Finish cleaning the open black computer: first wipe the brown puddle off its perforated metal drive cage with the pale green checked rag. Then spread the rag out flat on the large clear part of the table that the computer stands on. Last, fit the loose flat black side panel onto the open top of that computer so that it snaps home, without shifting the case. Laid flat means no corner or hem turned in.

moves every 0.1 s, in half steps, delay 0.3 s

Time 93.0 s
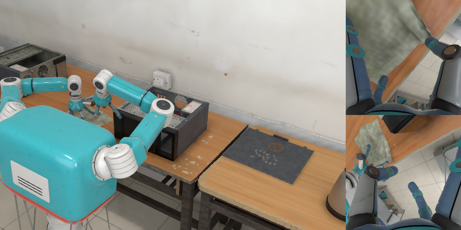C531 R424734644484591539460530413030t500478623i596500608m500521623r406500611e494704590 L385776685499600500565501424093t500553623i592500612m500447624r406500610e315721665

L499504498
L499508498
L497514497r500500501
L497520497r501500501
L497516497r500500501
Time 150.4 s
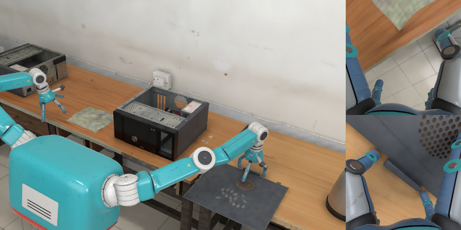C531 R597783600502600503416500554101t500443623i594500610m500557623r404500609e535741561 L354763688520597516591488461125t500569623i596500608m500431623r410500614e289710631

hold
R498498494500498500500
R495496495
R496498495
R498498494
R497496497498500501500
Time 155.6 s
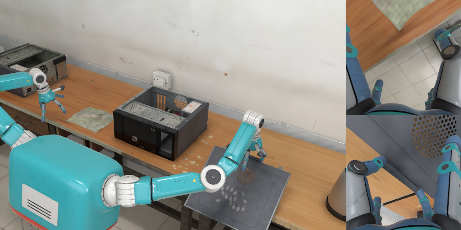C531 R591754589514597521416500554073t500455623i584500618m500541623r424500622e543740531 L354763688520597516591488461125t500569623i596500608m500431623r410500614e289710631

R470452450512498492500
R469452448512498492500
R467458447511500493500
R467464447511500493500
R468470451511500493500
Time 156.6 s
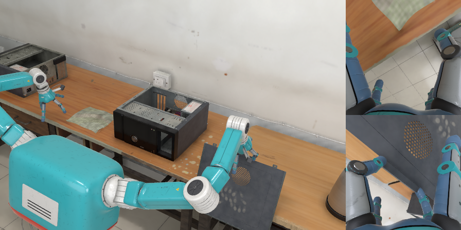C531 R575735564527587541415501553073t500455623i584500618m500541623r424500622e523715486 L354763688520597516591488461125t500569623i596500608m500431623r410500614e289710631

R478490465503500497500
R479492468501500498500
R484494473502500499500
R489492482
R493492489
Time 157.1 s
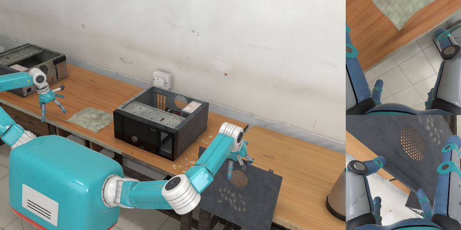C531 R569734555529584545416500554073t500455623i584500618m500541623r424500622e509708476 L354763688520597516591488461125t500569623i596500608m500431623r410500614e289710631

hold
hold
hold
R498492499 L498494499
R497482497e505498495 L498484499e498490501
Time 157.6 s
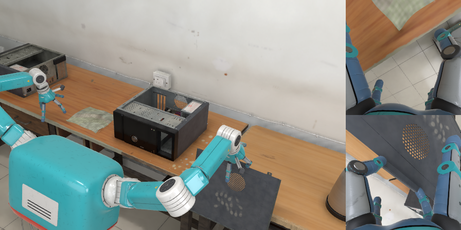C531 R568734552529584546416500554073t500455623i584500618m500541623r424500622e507708474 L354763688520597516591488461125t500569623i596500608m500431623r410500614e289710631

R497466497501500498500e512492490 L498472499e494480502
R496454495e512480490 L499460498502500499500e493474504
R497448497e513474496 L499452498e493472506
R498444499e516472500 L498448499e494474508
R498448499e512470499 L498452499e492476508
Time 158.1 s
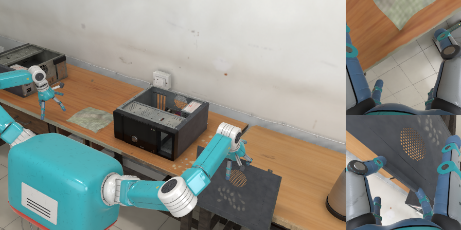C531 R567728552530583546416500554073t500455623i584500618m500541623r424500622e509706473 L354757688520597517591488461125t500569623i596500608m500431623r410500614e289706631

R498448499e510466497 L499454498e494476510
R499452498e508464498 L499456498e494476510
R499454498e506464498 L498460501e495478512
R498454499e506464498 L498458501e495480512
R498456499e506464498 L498460499e495482512
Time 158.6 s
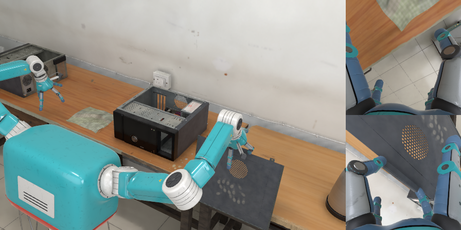C531 R567715552530584546416500554073t500455623i584500618m500541623r424500622e512697472 L354744688520597517591488461125t500569623i596500608m500431623r410500614e287699633

R498454499e506464500 L499456498e495482514
R499454498e506464500 L500458500e497482513
R498456501e504464501 L500460500e499482513
R498458501e504464501 L500462500e499484513
R498460499e504464499 L500464500498500501500e499484513
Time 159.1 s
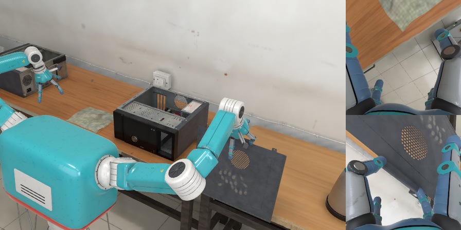C531 R568704552530584546416500554073t500455623i584500618m500541623r424500622e514687472 L354733688520596517591488461125t500569623i596500608m500431623r410500614e285694637

R498466499e501462498 L498472501e498482509
R498476501498500501500e499468498 L500480500e497486505
Le499496502
R499494498
hold
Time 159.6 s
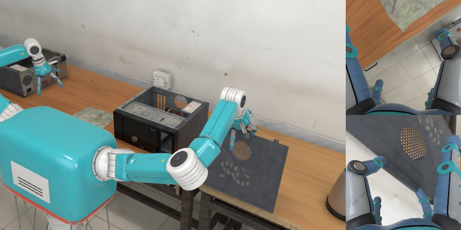C531 R568696552529584546416500554073t500455623i584500618m500541623r424500622e514677472 L354725688520597516591488461125t500569623i596500608m500431623r410500614e285689639

hold
hold
R480492512 L501496496
R460492528 L507496494498502499500
R439492544 L512498490
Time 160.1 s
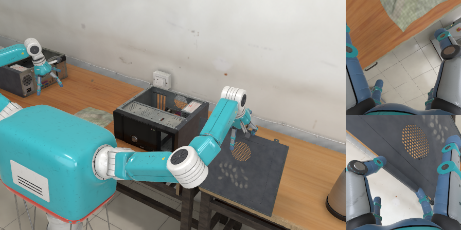C531 R568696552529584545416500554073t500455623i584500618m500541623r424500622e514677472 L354725688520597516591488461125t500569623i596500608m500431623r410500614e285690640

R424492556499498502500 L513498488497502497500
R419492562 L515498486497502497500
R419492562498500501500 L517498485495502497500
R419492562498500501500 L517498485495502497500
R418492562499498502500e562540591 L517498485495504497500
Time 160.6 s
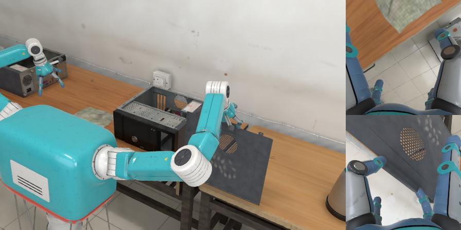C531 R551696565528585545415500553073t500455623i584500618m500541623r424500622e520680477 L358725685522597514591485460125t500569623i596500608m500431623r410500614e286692642

R419492562 L517498485
R419490562 L517498487497502497500
R419492560498500501500e524500603 L515498488495502497500
R419492560497498503500e510482595 L515498486495502497500
R417494560e497468586 L515498486497502497500
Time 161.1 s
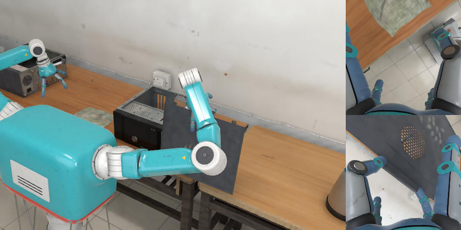C531 R529695583527586544415500553073t500455623i584500618m500541623r424500622e535689502 L363725682524597509589482459125t500569623i596500608m500431623r410500614e288696645

R416494558e489462580 L517498485497502497500
R418494558498500501500e481456576 L517496485495502497500
R418496558e474458580 L515496486495502497500
R416496556499500502500e470466585 L515498486497504497500
R416494556e464464579 L517498485497504497500
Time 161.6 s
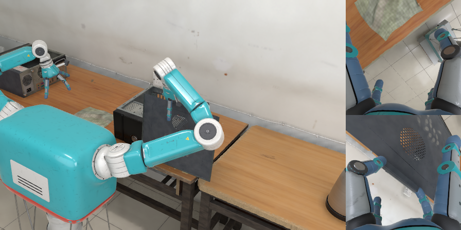C531 R507695600526587542415500552073t500455623i584500618m500541623r424500622e534680527 L368725678527596505588478458125t500569623i596500608m500431623r410500614e291698649

R416494556499498502500e457464578 L517496485497502497500
R416496556e452474582 L515498486495502497500
R416496558498500501500e446480583 L517498485495502497500
R418496558e441484579 L517498485495502497500
R424494554499500502500e441488570 L517496485497502497500
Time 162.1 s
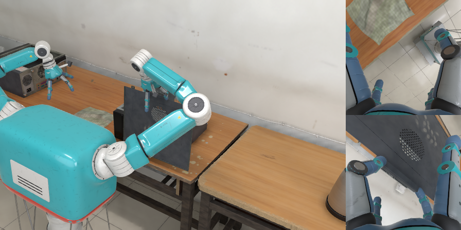C531 R483696616525588540415500552073t500455623i584500618m500541623r424500622e523671550 L372725674529596501586474456125t500569623i596500608m500431623r410500614e293701651

R435496549e446492559 L516496483497502497500
R466496543e464498537 L517496485497502497500
R497496536498500501500e483504519 L519498485497502497500
R517496531e494506510 L526498480495504497500
R521498530e498508509 L529498477
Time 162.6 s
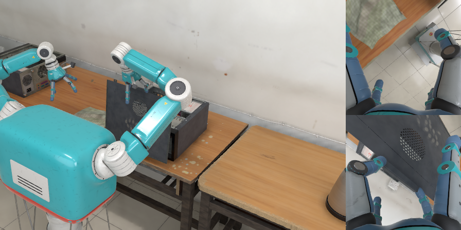C531 R466696631524589539415500552073t500455623i584500618m500541623r424500622e508669567 L377725670532595496585470456125t500569623i596500608m500431623r410500614e296703654

R524498535e498510509 L534498474498502499500
R527500538e497512511 L541498470495502497500
R528502542e494512514 L549500466495504497500
R529504546498500501500e490514517 L556500462495504497500
R530510548e488514518 L563498458495504497500
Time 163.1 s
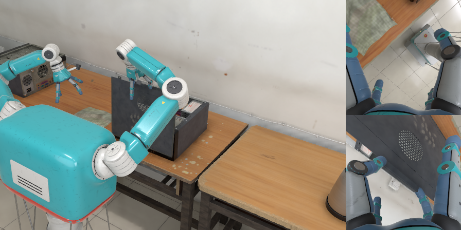C531 R472698642523590538415500552073t500455623i584500618m500541623r424500622e507671571 L386726664533594492583467455125t500569623i596500608m500431623r410500614e304706660

R531514552e487516520 L569498456496504499500
R533520551499500502500e486520523 L569500456496504499500
R531526552497500503500e482522524 L570500454495504497500
R530532548497500503500e480522526 L570500454497504497500
R527536544497500503500 L570500454497504497500
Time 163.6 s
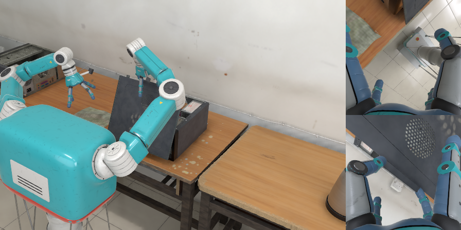C531 R481703656522591536415500552073t500455623i584500618m500541623r424500622e503676576 L404726653534593486581464453125t500569623i596500608m500431623r410500614e322709668

R526540541495500504500 L570500454495504497500
R523544539493500504500 L571500456495504497500
R520546534493500504500 L571498456495502497500
R518544528493500504500 L568498454496502499500
R515540523493500504500 L558502461498504499500
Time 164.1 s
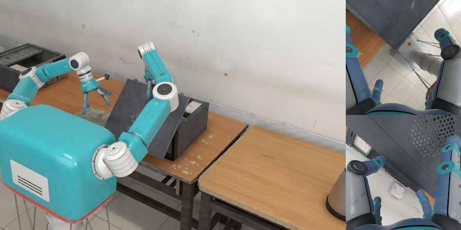C531 R489715669519593530415500552073t500455623i584500618m500541623r424500622e496683584 L424727640535592481578460452125t500569623i596500608m500431623r410500614e344710671

R512536520493500504500 L547504468
R509532516495500504500 L533504476
R507526511497500503500 L522504483499500498500
R504518505497500503500 L514504490
R501510502 L509502493
